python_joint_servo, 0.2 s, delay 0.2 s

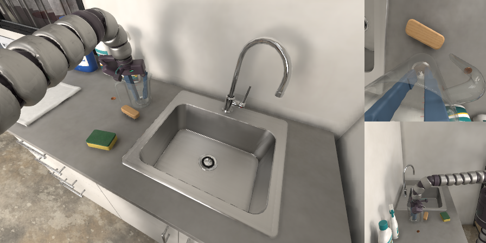R joints -7 30 -5 -1 -5 30 -11, 775 151 201, 11 -6 -99, -44 89 -10, 26. Torso joints 285. Camera 249 -342 720, 64 30 -70, 44 -90 2
arm.servo_j([-0.124, 0.523, -0.080, -0.020, -0.088, 0.519, -0.187])
arm.gripper.move(0.026)
torso.move(0.285)

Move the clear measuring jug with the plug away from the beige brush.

arm.servo_j([-0.116, 0.497, -0.084, -0.017, -0.075, 0.540, -0.191])
